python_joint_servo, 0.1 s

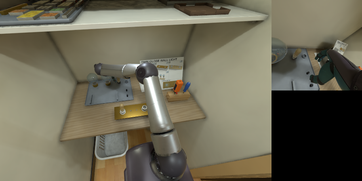R joints -7 60 44 63 94 -79 -76, 696 192 1021, 10 -12 -99, 71 -69 16, 56, tips 15 11 124, 24 82 125, 6 82 126, -10 40 66, -21 39 59. Torso joints 729. Base. Camera 20 143 1612, 65 -10 -75, -15 -99 0
arm.servo_j([-0.126, 1.039, 0.762, 1.095, 1.641, -1.381, -1.318])
arm.gripper.move(0.056)
arm.move_thumb(0.015, 0.011, 0.124)
arm.move_index(0.024, 0.082, 0.125)
arm.move_middle(0.006, 0.082, 0.126)
arm.move_ring(-0.010, 0.040, 0.066)
arm.move_little(-0.021, 0.039, 0.059)
torso.move(0.729)
base.move(0.000, 0.000, 0.000)

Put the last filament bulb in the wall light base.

arm.servo_j([-0.031, 1.159, 0.855, 0.908, 1.642, -1.065, -1.830])
arm.gripper.move(0.057)
arm.move_middle(0.006, 0.083, 0.126)
